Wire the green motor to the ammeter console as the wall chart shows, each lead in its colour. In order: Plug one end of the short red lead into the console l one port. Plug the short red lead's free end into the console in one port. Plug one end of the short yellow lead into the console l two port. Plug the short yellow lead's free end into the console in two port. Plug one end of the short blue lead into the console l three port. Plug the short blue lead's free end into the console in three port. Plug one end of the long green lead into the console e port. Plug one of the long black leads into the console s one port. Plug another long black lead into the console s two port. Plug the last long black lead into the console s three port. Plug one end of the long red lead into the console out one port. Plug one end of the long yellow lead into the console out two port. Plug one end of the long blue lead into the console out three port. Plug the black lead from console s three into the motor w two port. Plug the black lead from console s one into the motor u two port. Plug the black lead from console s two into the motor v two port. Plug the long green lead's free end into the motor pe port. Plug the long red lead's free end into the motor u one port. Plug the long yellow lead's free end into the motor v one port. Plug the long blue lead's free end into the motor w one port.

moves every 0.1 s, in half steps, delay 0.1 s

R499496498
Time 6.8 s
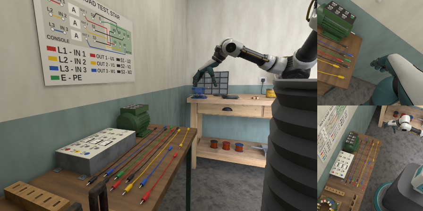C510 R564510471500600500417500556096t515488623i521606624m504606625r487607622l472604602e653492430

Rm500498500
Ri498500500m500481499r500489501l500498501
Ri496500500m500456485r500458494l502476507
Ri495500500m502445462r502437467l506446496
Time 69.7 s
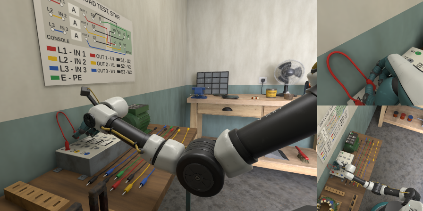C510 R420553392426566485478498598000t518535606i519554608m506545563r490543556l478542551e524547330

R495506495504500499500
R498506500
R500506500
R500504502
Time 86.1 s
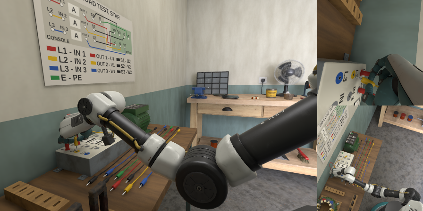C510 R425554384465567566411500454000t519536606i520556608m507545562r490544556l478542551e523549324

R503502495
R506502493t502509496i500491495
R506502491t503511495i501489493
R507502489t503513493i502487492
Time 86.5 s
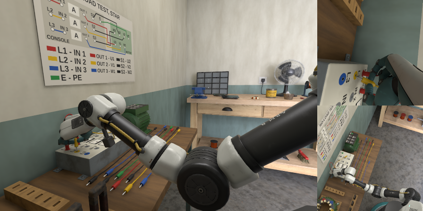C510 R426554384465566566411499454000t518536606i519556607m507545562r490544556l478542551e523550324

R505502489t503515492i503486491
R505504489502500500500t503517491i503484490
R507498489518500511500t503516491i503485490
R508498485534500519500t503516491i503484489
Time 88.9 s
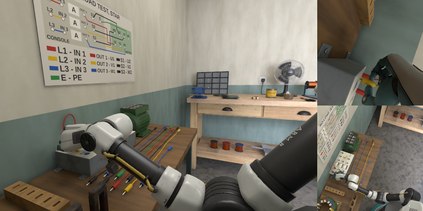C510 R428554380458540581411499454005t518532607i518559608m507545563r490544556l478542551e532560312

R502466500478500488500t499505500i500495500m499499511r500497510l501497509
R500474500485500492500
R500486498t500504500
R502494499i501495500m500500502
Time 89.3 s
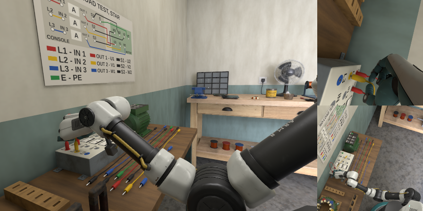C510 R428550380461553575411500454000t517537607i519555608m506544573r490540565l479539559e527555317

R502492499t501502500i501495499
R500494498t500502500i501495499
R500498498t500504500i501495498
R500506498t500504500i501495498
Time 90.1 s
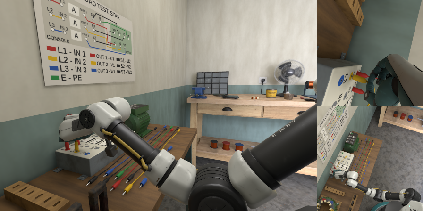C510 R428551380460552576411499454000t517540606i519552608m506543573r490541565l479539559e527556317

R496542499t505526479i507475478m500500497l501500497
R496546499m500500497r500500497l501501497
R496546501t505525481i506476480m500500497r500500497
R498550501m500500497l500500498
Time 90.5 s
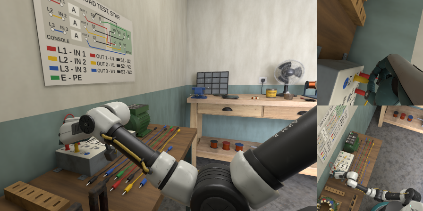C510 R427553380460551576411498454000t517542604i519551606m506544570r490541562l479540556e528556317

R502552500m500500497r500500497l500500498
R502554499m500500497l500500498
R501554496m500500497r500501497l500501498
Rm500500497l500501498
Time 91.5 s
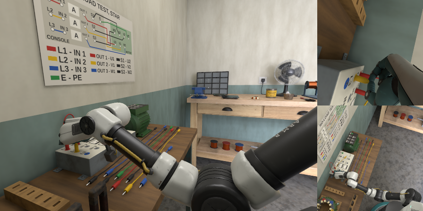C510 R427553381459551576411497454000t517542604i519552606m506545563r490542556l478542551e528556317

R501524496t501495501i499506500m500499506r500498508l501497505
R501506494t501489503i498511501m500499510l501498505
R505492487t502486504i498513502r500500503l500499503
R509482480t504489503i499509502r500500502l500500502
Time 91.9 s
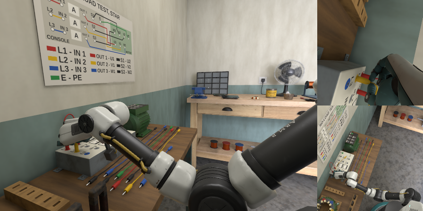C510 R427554380461553575411500454004t517532606i518561607m506543573r490540563l479539556e527556317

R516474475t501497501i500503501r500500502l500500502
R522470477500502500500t500501500i500499500
R532470498498506500500r500500502l500500502
R545476528494514500500t499502499r500500501
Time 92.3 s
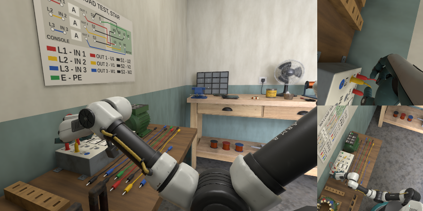C510 R430549376461553575411499455009t518529607i518564608m506543574r490540565l478539558e528557314

R552486554492524500500
R553492567489532501500l501500501
R547496569487536501500
R537498567485538501500
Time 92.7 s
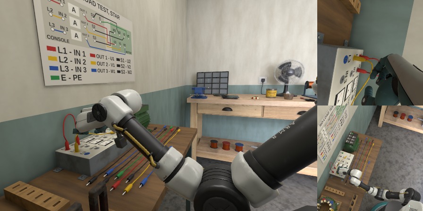C510 R441547388474558577404496471007t517531606i518563608m506543574r490540566l479539560e530558319

R526496560485538501500
R519496556487538501500
R514496553487538501500
R510496552488538499500
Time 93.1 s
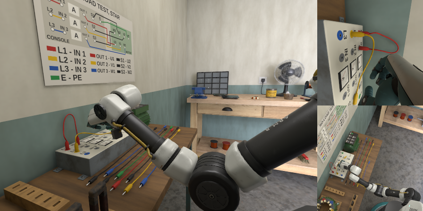C510 R447547401495566575400494498007t517531606i518563608m506543574r490540566l479539560e530554327

R506496549488538499500
R503496546487538501500
R501496546487538501500
R499494545487538501500
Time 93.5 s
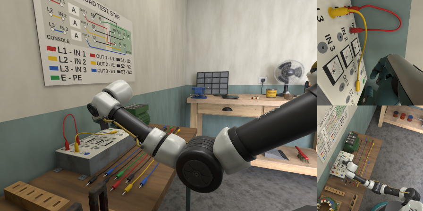C510 R449548411514573567403495526007t517531606i518563608m506543574r490540566l479539560e524547332

R498494543487536501500
R496496540487536501500
R496496532489530501500
R497496522494522500500
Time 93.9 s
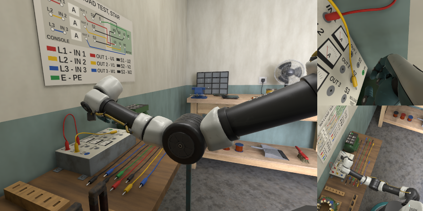C510 R448548420530579554413499550007t517531606i518563608m506543574r490540566l479539560e517534337

R499496512496512501500
hold
hold
hold
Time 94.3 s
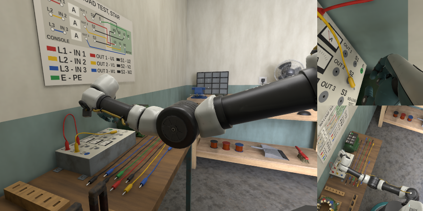C510 R448548422534580549418500557007t517531606i518563608m506543574r490540566l479539560e514526340

hold
R501506496500502500500
R501516494500506500500
R501530494502510500500
R501538494502512500500
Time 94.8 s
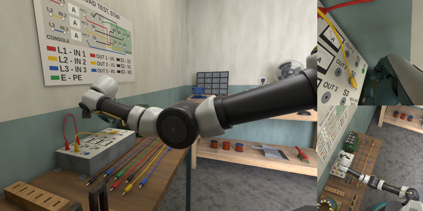C510 R448550422534580549419500558007t517531606i518563608m506543574r490540566l479539560e514526339

R503538495500510500500
R503530497500506500500
R501524496
R501520496500502500500
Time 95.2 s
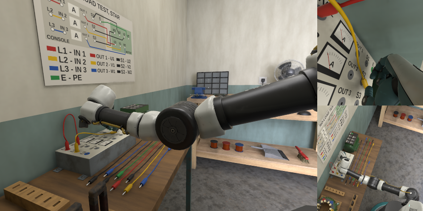C510 R448558422538580546423500563007t517531606i518563608m506543574r490540566l479539560e514526339

R503514497
R503508497t500504500i500495500
R503506497
R503508497
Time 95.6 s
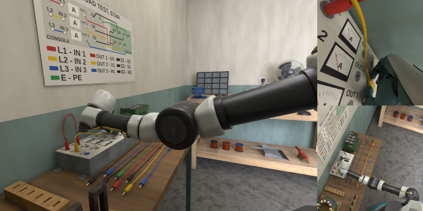C510 R448561422538580546423499564006t517532606i518563608m506543574r490540566l479539560e513526338

Rt501502500i501495500
hold
Rt501502500i501495500
Rt500500499i500498499l500500499
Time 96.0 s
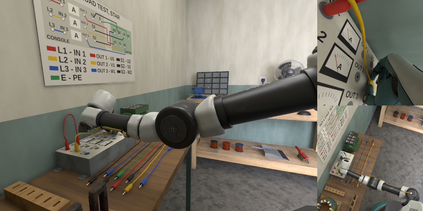C510 R448561422537580547423499564001t517535606i518559608m506543574r490540566l479539560e513525339

Rt501504497i501495497m500500498r500500497l500500498
R505504495t502509495i502491495m500500497l500500497
R503498495t502513493i502488493m500500497r500500497
R504486493i502488494m500500497r500500497l501501497
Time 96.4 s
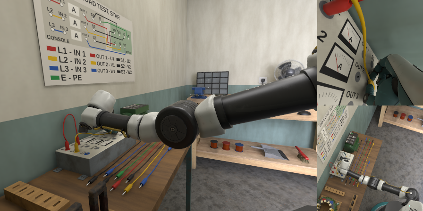C510 R448561422538580546423499564000t517535605i519558606m506543572r490540564l479539557e513525339

R502470492498500501500t502514492i502487493m500500497r500500497
R499458489494500509500t502513493i502488494m500500497r500500497l501501498
R496458483488502516500t502508496i500493497m500500497r500500497l500500498
R496464476481504520500t502505498i496495498m500500497l500500498
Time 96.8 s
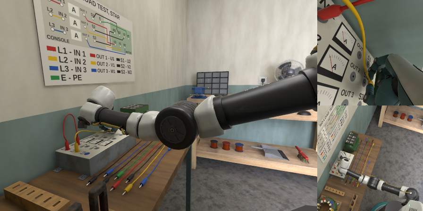C510 R448557421536582544423499564000t517536605i524556607m507543568r490540561l479540555e513526338

R493468471477506525500i497494497m500500497r500501497l500500498
R491470471475506527500m500500497l500501498
R491476469474506529500m500501498
R491476471474506529500
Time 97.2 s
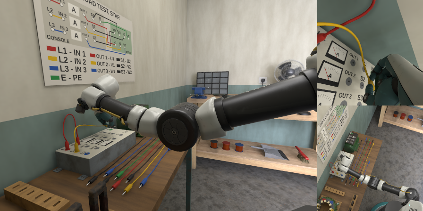C510 R445552415523593530426496567000t517535606i518557608m507543565r490541558l479541552e514527339

R491480469474506529500i501495497m500501499r500501499l500501499
R489482470474506529500
R489486468474506529500
R489486470474508529500r499501499
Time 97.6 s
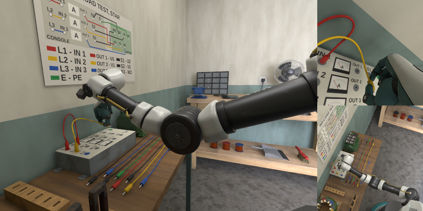C510 R442548409504599512430494571001t518535606i518557608m507544563r490542556l478542551e517530340

R491488471474506529500
R491494469474506529500
R489496468474506529500
R489498468474506529500
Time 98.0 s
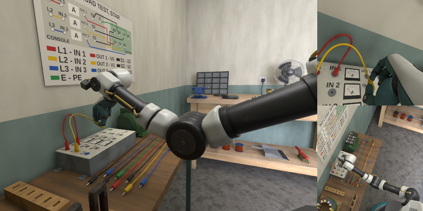C510 R439547403484598495435493575001t518535606i518557608m507544563r490542556l478542551e520534342

R489498470474506529500
R489502470474506529500
R489504470474506529500
R489508468474506529500
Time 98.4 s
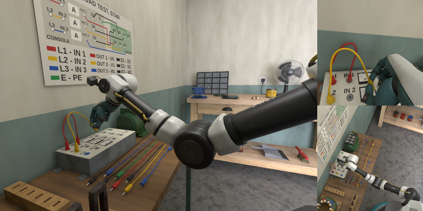C510 R436547396464591478439495579001t518535606i518557608m507544563r490542556l478542551e525540342

R489508468476506529500
R489510470476506529500
R490512473477506527500
R492512475480504522500
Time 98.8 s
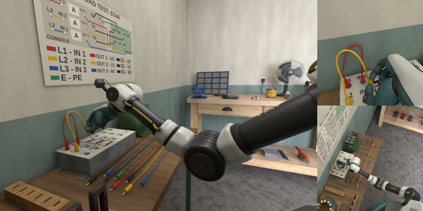C510 R432549390445576466444497583001t518535606i518557608m507544563r490542556l478542551e531547341

R495508480486502515500
R497502487491502510500
hold
hold
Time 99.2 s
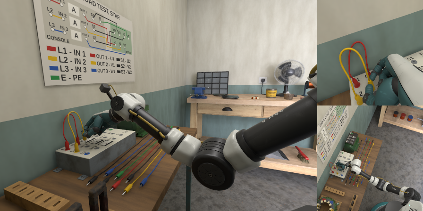C510 R431551386436565459446500584001t518535606i518557608m507544563r490542556l478542551e535552340

hold
R504500499504498499500
R506504500506498500500
R508506500506500500500
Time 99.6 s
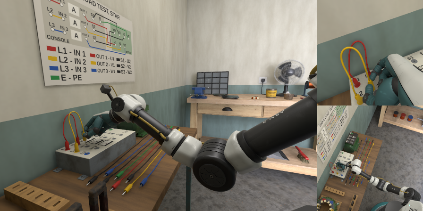C510 R431552386436565460446499584001t518535606i518557608m507544563r490542556l478542551e535552340

R508504500506500500500
R506506500
R500506500
R498504500
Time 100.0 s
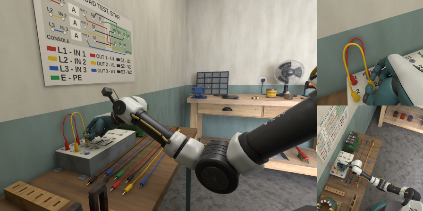C510 R432554387436567462446496584001t518535606i518557608m507544563r490542556l478542551e537553340

R496502499
R498504500
R500502498502500499500
R504502499506502493500
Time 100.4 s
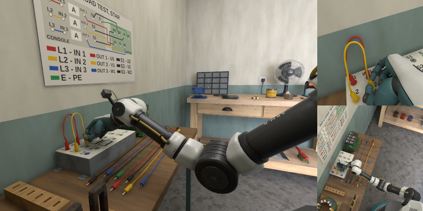C510 R431555387436567462446496584001t518535606i518557607m507544563r490542556l478542551e536553339

R507502498509502488500t500508496i501493497m500501500r500501500
R505504497507500489500t501510495i502492496
R503504497t501511494i502490495
R502504499t501512493i502489493
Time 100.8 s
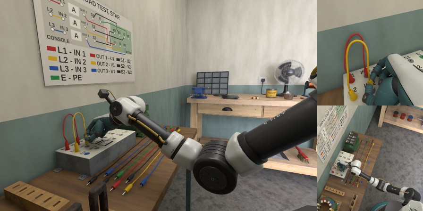C510 R432556387440572465446495584001t518535606i519557608m507545563r490543556l478542551e535553338

Rt501514492i502487492
hold
hold
R500506498t500517490i503484490
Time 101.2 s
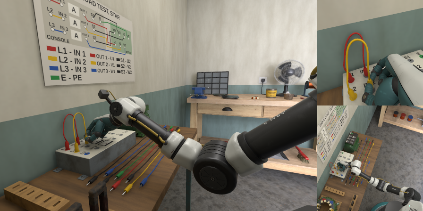C510 R432556387440572465446495584001t519535606i519557607m507545563r490543556l478542551e535553339

R501512496t501520487i504481487
R503520497t501521487
R503524497t501522486i504480486
hold
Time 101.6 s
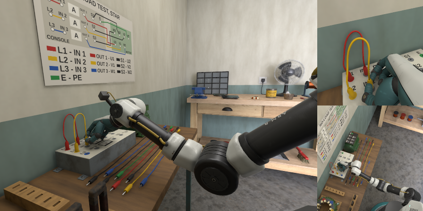C510 R432557387439572466446495584001t520535606i519557607m507545563r490543556l478542551e535553338

hold
hold
hold
hold
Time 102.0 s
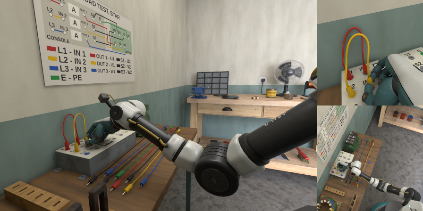C510 R432559387440572465446495584001t520536606i519557607m507545563r490543556l478542551e536554338

R502500499t500512494i502489494
R502498499t500499500i500499500
R502492499t500498500i500502500
R501486496t500496501i500503500
R501480496t500497500
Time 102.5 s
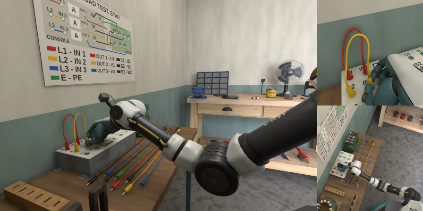C510 R432559387440572465446496584002t520534606i518558608m507545563r490543556l478542551e536553338

R501474496t500499500
R501472496t499500499i499501500m500499505r500500503l500500502
R499472498t498505500i500495500m500498511r500497510l501497509
R499480498t498505500i500495500
